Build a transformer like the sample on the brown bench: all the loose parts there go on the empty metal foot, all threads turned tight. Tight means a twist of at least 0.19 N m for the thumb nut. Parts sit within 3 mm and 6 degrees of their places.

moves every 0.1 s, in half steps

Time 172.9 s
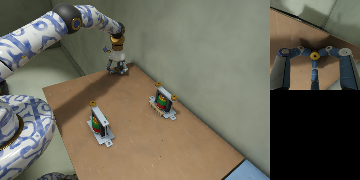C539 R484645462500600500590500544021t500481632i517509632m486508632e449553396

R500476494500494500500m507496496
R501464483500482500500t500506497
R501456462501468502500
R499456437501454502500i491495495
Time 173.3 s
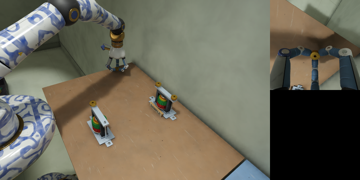C539 R484638456500600501581500559021t500481632i517509632m486508632e449544392

R500456414500442500500t500507496i490494494m508495495
R500458399498434501500
R499462391499428503500i491494494
R500464389499426503500
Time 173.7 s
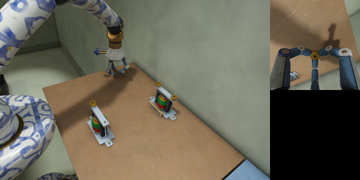C539 R484630435500600501543499590020t500481632i516509632m486508632e452525377

R500464389499428503500
R500464389499428503500
R500466389498428501500
R500466387498428501500
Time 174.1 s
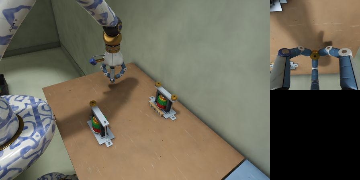C539 R484623411501600501491499600020t500481632i516509632m486508632e452511358

R500466389499426503500
R502464388499426503500
R502464388499428503500
R500466389498428501500
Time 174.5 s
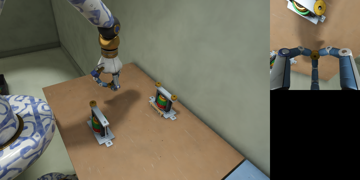C539 R484615388500600501442500581020t500481632i516509632m486508632e447502340

R500466389498428501500
R500466389499428503500
R500466389501428502500
R500470387500426500500
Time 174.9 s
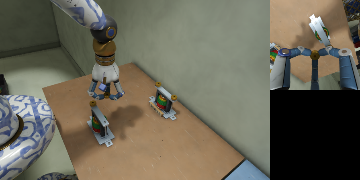C539 R484609364500600501408500540020t500481632i516509632m486508632e435495327

R500480395500432500500
R499498412498440501500
R502516441498458501500
R500532473498478501500i491493494e522510478
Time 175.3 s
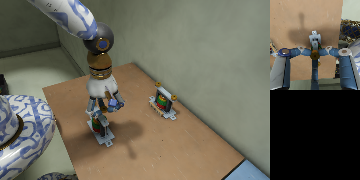C539 R484610348500600500400500504020t500481632i517509632m486508632e428493322

R500536494
R500528500
R501516502
R500508500
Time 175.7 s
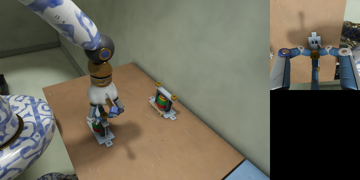C539 R484615347500600500400500503020t500481632i517508632m486508631e434495319

R500504500
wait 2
R500500500
hold
Rm507494496
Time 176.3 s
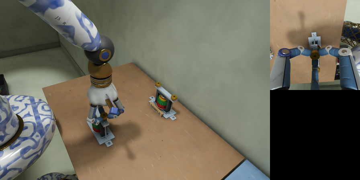C539 R484616347500600500400500503020t500481632i517508632m486508632e434496319

hold
hold
R500502500
R500506500
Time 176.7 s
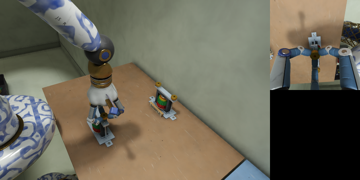C539 R484616347500600500400500503020t500481632i517508632m486508632e434496319

R502508499
R502510499
R502510499499500498500
R500510500
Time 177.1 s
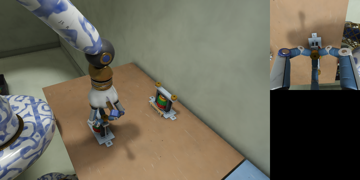C539 R484618347501600499400501503020t500481632i517508632m486508632e436496319

R500508500
R500510500
R500510500
R500510500
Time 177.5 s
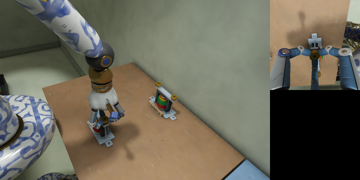C539 R484620347501600499400501503020t500481632i517508632m486508632e438497318

R500510500
R500510500
R500500500
R502494499
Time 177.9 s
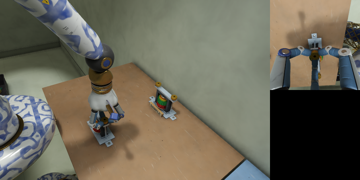C539 R484621348501600499400501503020t500481632i516508632m485508633e439498318

hold
Ri491495494m508493494
hold
hold
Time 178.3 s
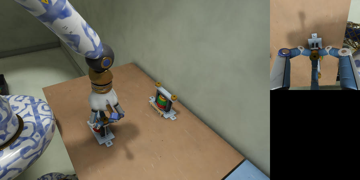C539 R484621347501600499400501503020t500481632i516508632m485508633e439498318

R502500499500548500500
R500500500500598500500
R500500500499620498500
R502500499499622498500
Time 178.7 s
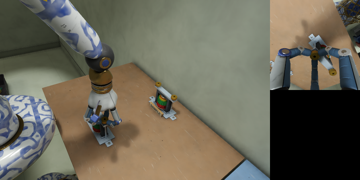C539 R484621348501600499424501565020t500481632i516508631m485508633e438497322

R502498499500622500500
R502498499500620500500
R502500499499620498500
R500500500499620498500
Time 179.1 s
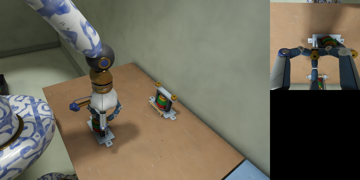C539 R485621348501600499503501600020t500481632i516508631m485508633e437496327

R501500497500622500500i491496494m510495492
R501500497500620500500
R499500498499620498500
R499500498499620498500
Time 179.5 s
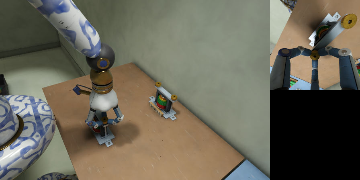C539 R485621347501600499579500561020t500481631i516509631m485508632e436496331

R499500498499622498500
R499500498499622498500m509495494
R500500500499620498500
R500500500501620497500
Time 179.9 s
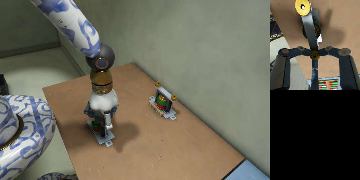C539 R485621347501600499597499477020t500481631i516508631m485508631e435496335

R499500498501620497500
R499498498499620498500
R500498500499620498500e499500509
R500500500499622498500
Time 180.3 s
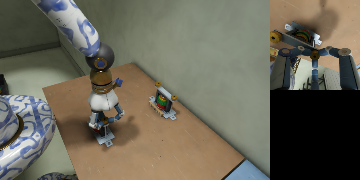C539 R484621347501600499543499410020t500481631i516508631m485508631e434496338

R499500498501622497500m508494495
R500500500501620497500
R500500500499620498500
R501500497499612498500
